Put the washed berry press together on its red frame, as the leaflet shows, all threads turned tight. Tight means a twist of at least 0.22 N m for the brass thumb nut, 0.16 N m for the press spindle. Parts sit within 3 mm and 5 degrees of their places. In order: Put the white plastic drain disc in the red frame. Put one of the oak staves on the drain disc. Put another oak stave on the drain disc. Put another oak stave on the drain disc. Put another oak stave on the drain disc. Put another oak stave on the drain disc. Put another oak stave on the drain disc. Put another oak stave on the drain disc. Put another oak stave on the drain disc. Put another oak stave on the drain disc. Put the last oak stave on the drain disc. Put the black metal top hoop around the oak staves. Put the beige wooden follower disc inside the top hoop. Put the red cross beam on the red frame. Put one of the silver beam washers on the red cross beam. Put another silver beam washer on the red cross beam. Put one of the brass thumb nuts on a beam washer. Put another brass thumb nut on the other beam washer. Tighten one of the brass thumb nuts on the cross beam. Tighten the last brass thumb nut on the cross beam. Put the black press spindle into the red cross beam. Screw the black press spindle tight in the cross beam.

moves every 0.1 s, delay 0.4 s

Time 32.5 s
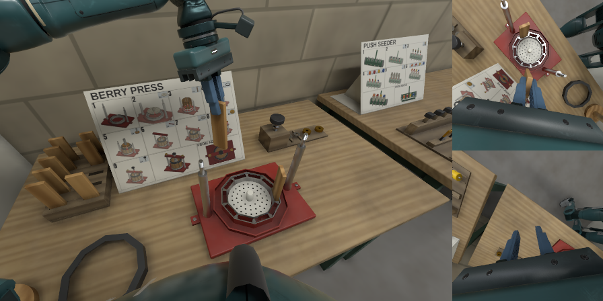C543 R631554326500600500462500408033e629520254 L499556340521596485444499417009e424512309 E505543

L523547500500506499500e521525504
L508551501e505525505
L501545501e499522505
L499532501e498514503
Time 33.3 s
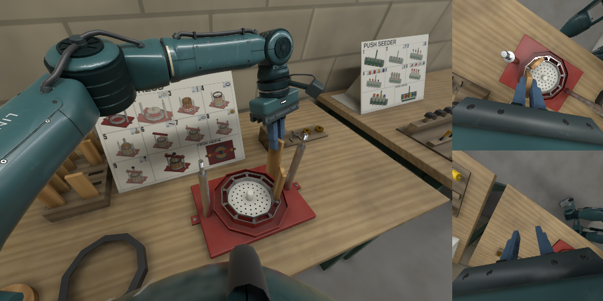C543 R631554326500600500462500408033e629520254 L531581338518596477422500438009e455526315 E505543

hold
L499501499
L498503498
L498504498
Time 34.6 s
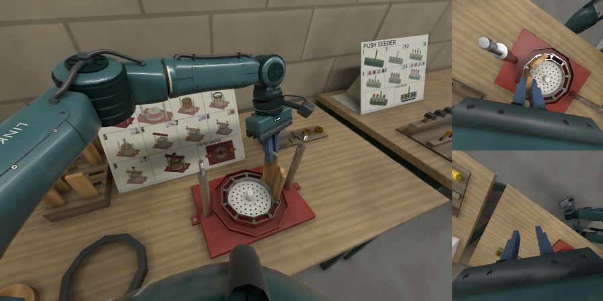C543 R631554326499600500462500408033e629520254 L529590337517596478422500438009e453531316 E505543

L502504498503500502500
L501504498502500502500
L501505499
L500506499
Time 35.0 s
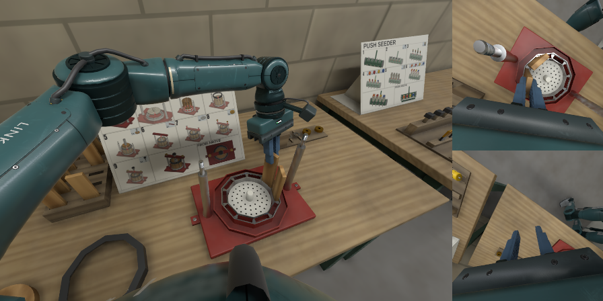C543 R631554326499600500462500408033e629520254 L530591337516597481422500438009e454530315 E505543

L500506500
L500504500501500501500
hold
L500501500500500500500
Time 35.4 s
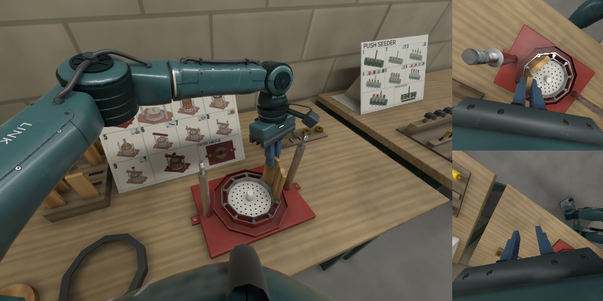C543 R631554326499600500462500408033e629520254 L530593336513598483422500438009e455530315 E505543

hold
hold
L500500500500500500518
hold
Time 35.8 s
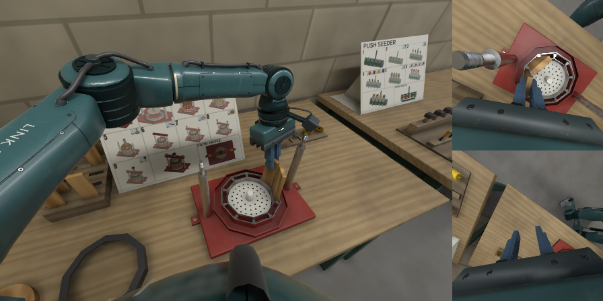C543 R631554326499600500462500408033e629520254 L530594336513598484422500438009e455531315 E505543

hold
hold
L500496500
L500485500
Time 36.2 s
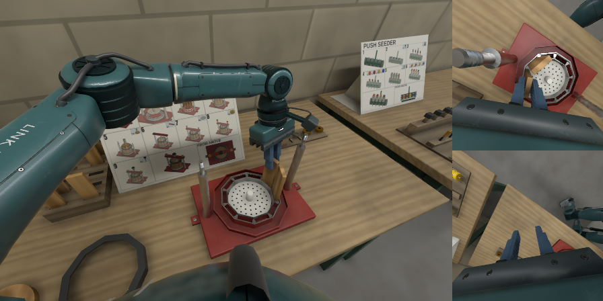C543 R631554326499600500462500408033e629520254 L530594336513598483422500438018e455531315 E505543

L499471500e500482498
L495457499500499500500e496474497
L486456498501496501500e485474497
L465473497503490503500e464478498
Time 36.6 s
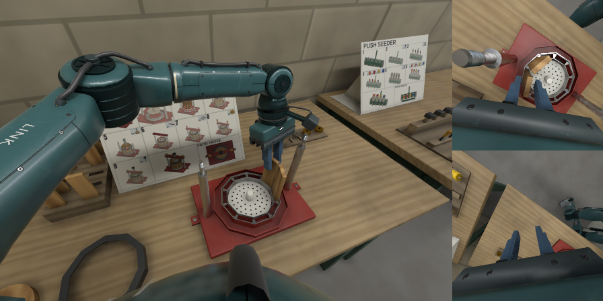C543 R631554326499600500462500408033e629520254 L530593336513598483422500438027e455531315 E505543

L446491496504485504500e446483497
L438499496503482504500e441487493
L437501495503482505500e443489488
L438502495503482506500e447490484
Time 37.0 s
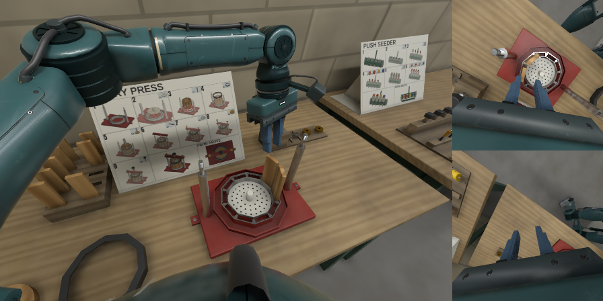C543 R631554326499600500462500408033e629520254 L526576336513598486425500434027e452521314 E505543

L438502495503482506500e450492481
L437502495502482506500e451496478
L436502495502482506500e454499476
L437502495502482506500e456501473
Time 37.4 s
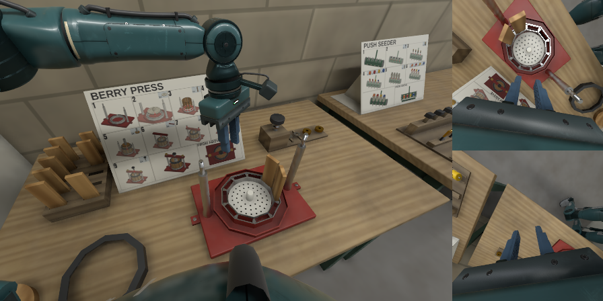C543 R631554326499600500462500408033e629520254 L499575334509599495445500416027e427514311 E505543

L437502494501482507500e459503471
L436502494500482507500e462506470
L436501494500481507500e464508468
L437502493500481507500e468510468
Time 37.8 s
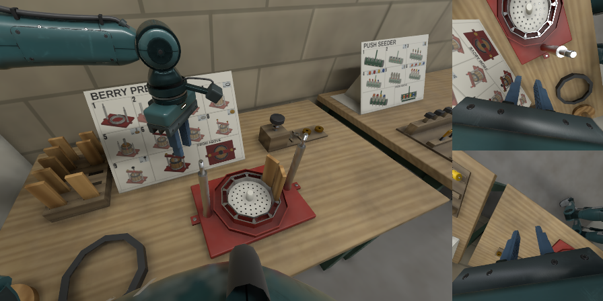C543 R631554326499600500462500408033e629520254 L471575331502600500470501405027e405512301 E505543

L437502493499482507500e471513468
L436501494499482507500e474514468
L437503493499482506500e477516468
L441510493498483506500
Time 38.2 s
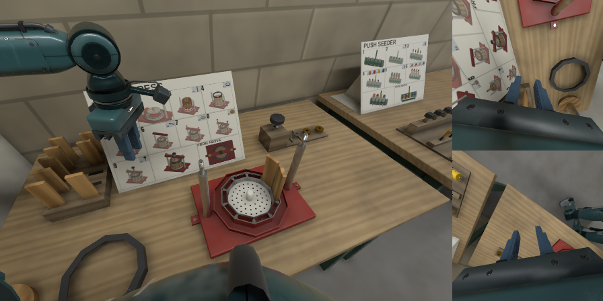C543 R631554326499600500462500408033e629520254 L443575328492600500498500400027e388515287 E505543

L451521495498486506500
L472536497499492504500
L491543499
L499535500
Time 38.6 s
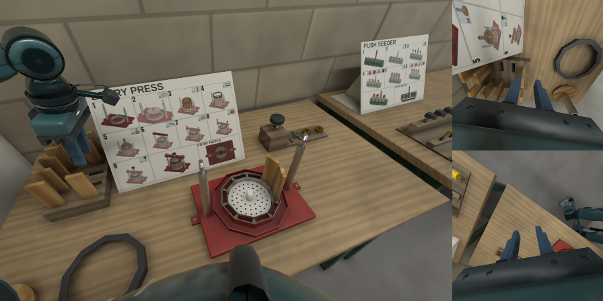C543 R631554326499600500462500408033e629520254 L416577325484599496525500403027e375521273 E505543

L500522501
L499510500
L500503500
hold
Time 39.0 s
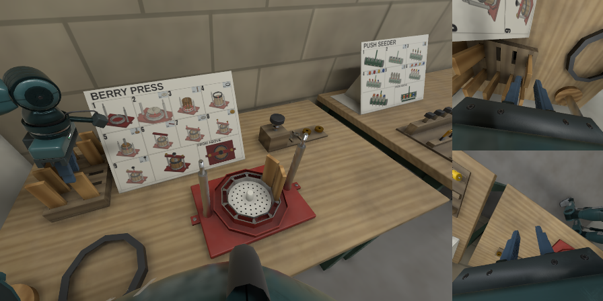C543 R631554326499600500462500408033e629520254 L406592323481598493535500406027e372528267 E505543

hold
L500500500500500500473
hold
hold
hold
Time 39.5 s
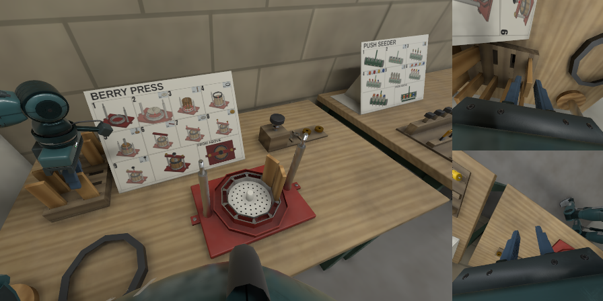C543 R631554326499600500462500408033e629520254 L406596324480598493535500406027e372530268 E505543

hold
hold
L500496500
L500483500
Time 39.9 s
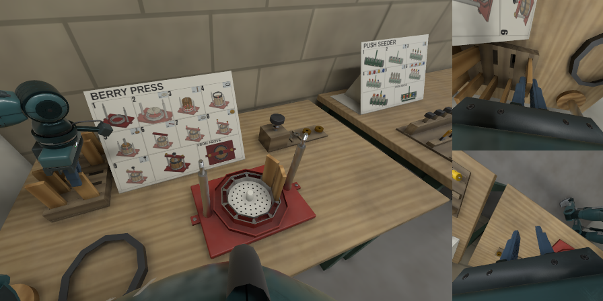C543 R631554326499600500462500408033e629520254 L406596324480598493535500406010e372530268 E505543

L501468500500501500500
L503454500500502500500
L511447502499506500500
L528452504499516501500e512475516
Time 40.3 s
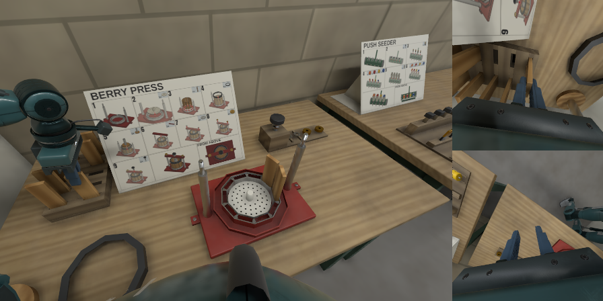C543 R631554326500600500462500408033e629520254 L406595323480598493535500406009e372530268 E505543

L544462506500526502500
L555475508500532502500
L561486508499535501500
L564491506500536500500e531478531
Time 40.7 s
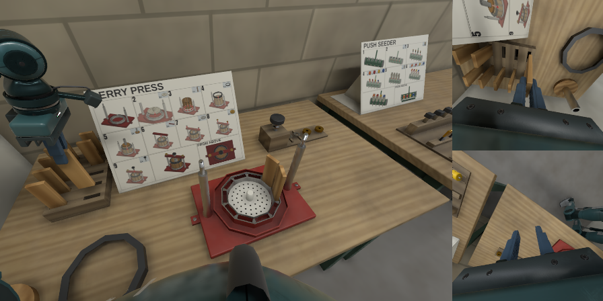C543 R631554326500600500462500408033e629520254 L410574324480598494527500404009e373526268 E505543

L564491503500537500500e534478528
L564490502500537500500e536481527
L565491501501537500500e538485526
L565491499501537500500e539487523
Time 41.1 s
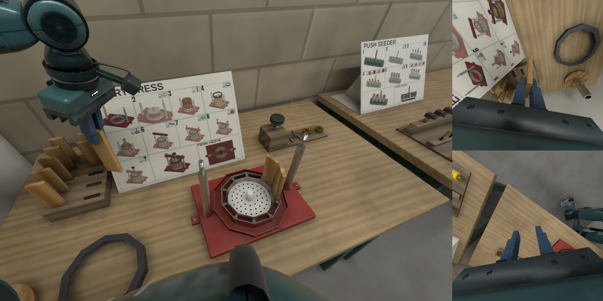C543 R631554326500600500462500408033e629520254 L434564328477597505478499403009e383514281 E505543

L565491496501537500500e541489520
L565490493500537499500e541492518
L566490492500537499500e542494516
L565491490501537499500e543495514
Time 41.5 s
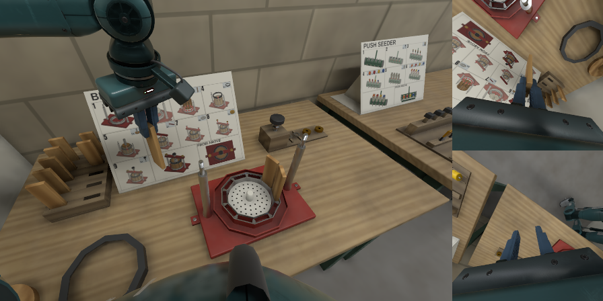C543 R631554326500600500462500407033e629520254 L463560328482597517428499430009e399505294 E505543

L565491487501537499500e543497511
L564490485501537499500e544499509
L563494483501536499500e543502507
L560504483501534499500e542507507
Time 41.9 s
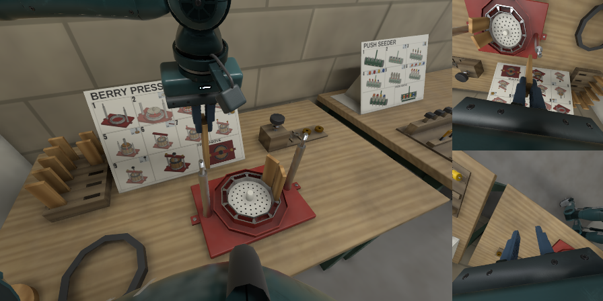C543 R631554326500600500462500408033e629520254 L492555325494597524402499480009e418501302 E505543

L551518486501529499500e536514508
L530540493501517498500e521521510
L511556499500506498500e508526511
L502560501e504528511
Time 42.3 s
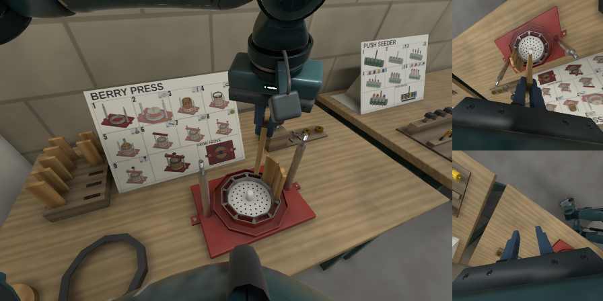C543 R631554326500600500462500408033e629520254 L520552318508597525406499535009e438500306 E505543

L500553501e504525509
L499538500501500500500e502518506
L499523500e502510503
L500510500
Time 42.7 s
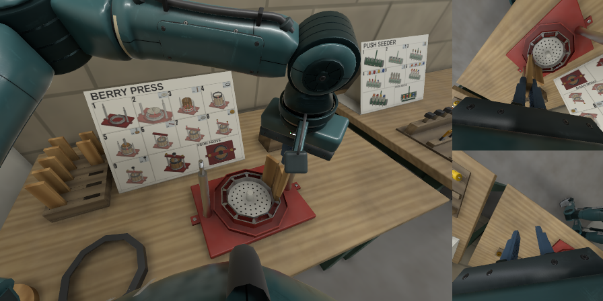C543 R631554326500600500462500408033e629520254 L532571315515596523416500555009e449508310 E505543

hold
L500500500
hold
L499501501
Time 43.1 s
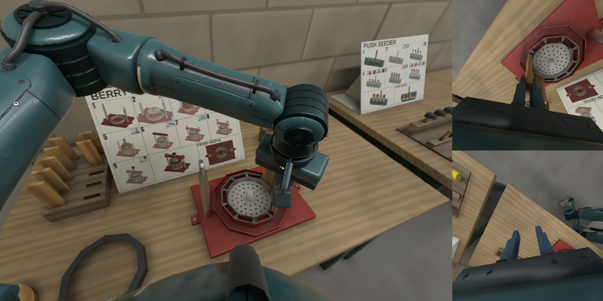C543 R631554326499600500462500408033e629520254 L532586315515596523417500555009e451517313 E505543

L498502501
L498504502499500499500
L499505502
L499505501500500500500
L499503500
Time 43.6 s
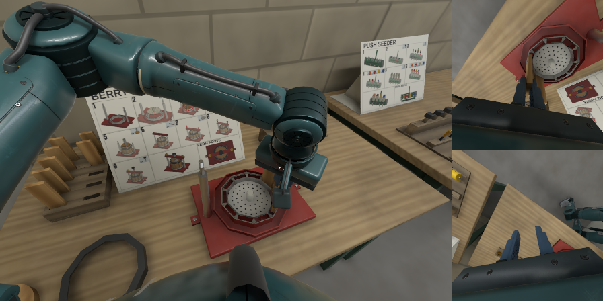C543 R631554326499600500462500408033e629520254 L531587315515596523417500555009e451517313 E505543

L499502498
L499502499499500501500
L500502501498500501500
L501503502498500502500
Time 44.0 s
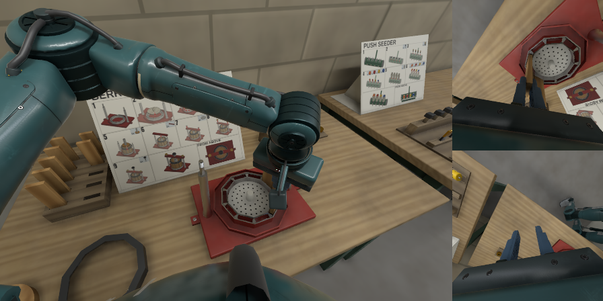C543 R631554326499600500462500408033e629520254 L531589315516596523417501555009e450519314 E505543

L502504502498500502500
L502505502497500502500
L502505502
L501504501499500500500
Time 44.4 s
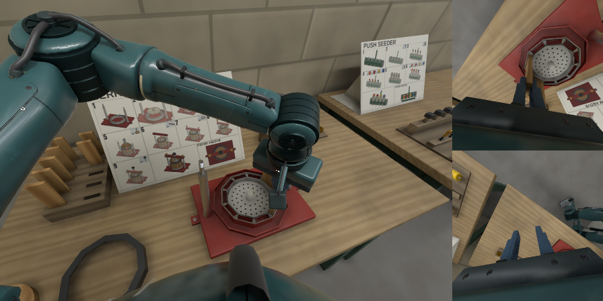C543 R631554326499600500462500408033e629520254 L531590315515597521417501555009e450519314 E505543

L500504501499500500500
L500505501
L500505500
L500503500
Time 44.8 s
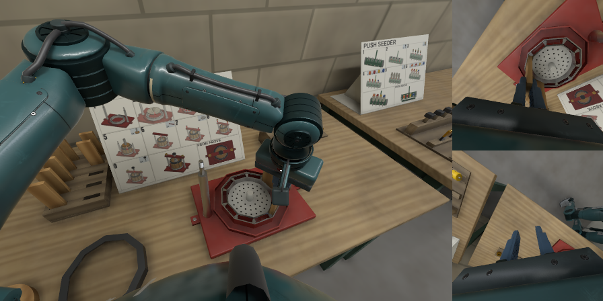C543 R631554326500600500462500408033e629520254 L532592316512598518417500555009e452521314 E505543

L500501500
hold
hold
L500500500500500500518
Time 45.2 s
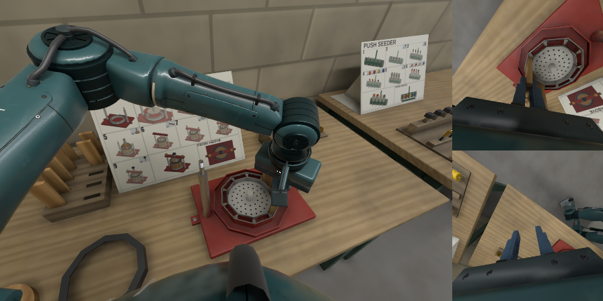C543 R631554326499600500462500408033e629520254 L531594316512598517417501555009e452523314 E505543

hold
hold
hold
L500493500
L500480500
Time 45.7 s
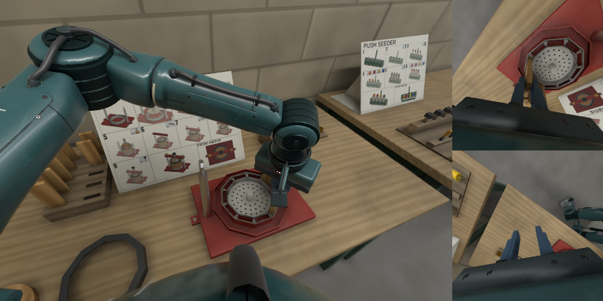C543 R631554326499600500462500408033e629520254 L532594316512598517417501555018e452523314 E505543

L496465501500498500500e492481496
L488453503499494501500e487474494
L473455507497487501500e476474493
L455468512496477502500
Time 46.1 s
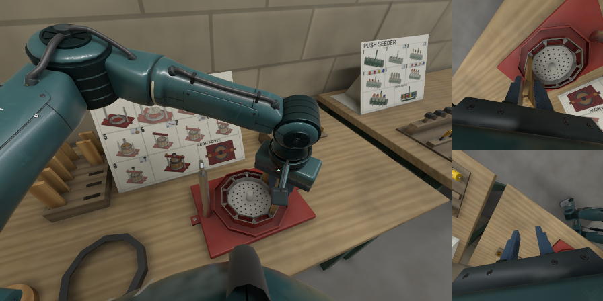C543 R631554326499600500462500408033e629520254 L532592316512598517417501555027e452522314 E505543

L443479516496471502500
L439484517495469501500
L438486517494468501500e451495488
L439486517494468501500e454495485
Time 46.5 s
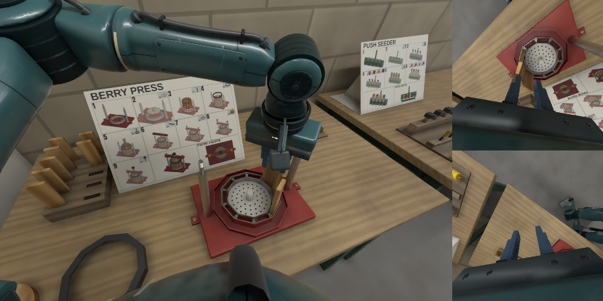C543 R631554326499600500462500408033e629520254 L523573319509598516409501542027e445512312 E505543

L440487516494468500500e455499483
L439487516495468500500e456501481
L439487517495468499500e459503479
L440486517495468498500e463504478
